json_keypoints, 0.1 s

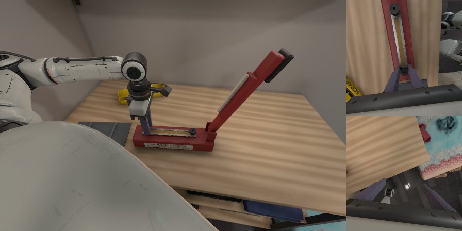R 518 -300 246, 0 0 -100, 0 -100 0, 128. L 328 351 94, 0 1 -100, -81 -59 -1, 29. Base. Head 40 46. Camera 132 52 518, 53 45 -72, 64 -77 0
{"right": {"points": [518.3, -300.0, 365.7, 518.3, -226.1, 245.7, 518.3, -374.1, 245.8]}, "left": {"points": [328.2, 349.8, 213.7, 308.4, 336.3, 93.5, 348.2, 365.3, 93.8]}, "base": [0.0, 0.0, 0.000], "head": [0.699, 0.800]}

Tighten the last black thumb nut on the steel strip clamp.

{"right": {"points": [518.0, -300.5, 365.7, 518.0, -226.5, 245.7, 518.1, -374.5, 245.7]}, "left": {"points": [331.2, 352.1, 213.8, 311.5, 337.9, 93.7, 351.2, 366.7, 93.8]}, "base": [0.0, -0.1, 0.000]}
